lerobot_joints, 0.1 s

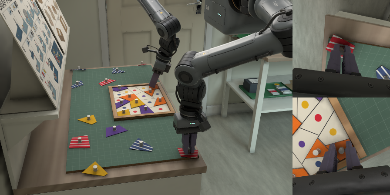R joints 95 4 -130 128 -71 -32 52, 314 -104 890, 32 -11 -94, -33 -94 0, 22. L joints 89 83 -121 123 -63 -17 37, 295 405 880, 0 0 -100, 100 0 0, 10. Torso joints 471. Base. Camera 574 1246 1499, -15 -88 -44, -99 17 -1
{"right_j1.pos": 94.7, "right_j2.pos": 4.4, "right_j3.pos": -129.5, "right_j4.pos": 127.9, "right_j5.pos": -71.2, "right_j6.pos": -32.2, "right_j7.pos": 52.2, "right_grip.pos": 24, "left_j1.pos": 89.1, "left_j2.pos": 82.5, "left_j3.pos": -120.6, "left_j4.pos": 123.3, "left_j5.pos": -62.8, "left_j6.pos": -17.1, "left_j7.pos": 36.6, "left_grip.pos": 11, "t1.pos": 471.0, "forward.pos": 0.0, "left.pos": 0.0, "turn_left.pos": 0.0}

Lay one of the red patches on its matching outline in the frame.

{"right_j1.pos": 95.9, "right_j2.pos": 4.8, "right_j3.pos": -128.6, "right_j4.pos": 129.2, "right_j5.pos": -71.9, "right_j6.pos": -31.2, "right_j7.pos": 52.9, "right_grip.pos": 24, "left_j1.pos": 90.6, "left_j2.pos": 83.9, "left_j3.pos": -119.0, "left_j4.pos": 125.0, "left_j5.pos": -66.0, "left_j6.pos": -16.0, "left_j7.pos": 37.7, "left_grip.pos": 0, "t1.pos": 471.1, "forward.pos": 0.0, "left.pos": 0.0, "turn_left.pos": 0.0}
